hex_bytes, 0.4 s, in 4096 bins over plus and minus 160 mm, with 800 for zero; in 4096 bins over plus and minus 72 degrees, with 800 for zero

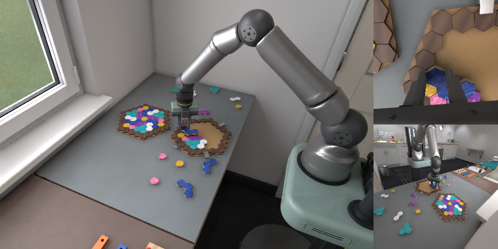R 6 708 888, 0 100 0, 99 0 12, 28. Base. Camera 748, 2 62 79, 100 -3 0

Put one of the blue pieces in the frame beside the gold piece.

805803851800800800D35800800800
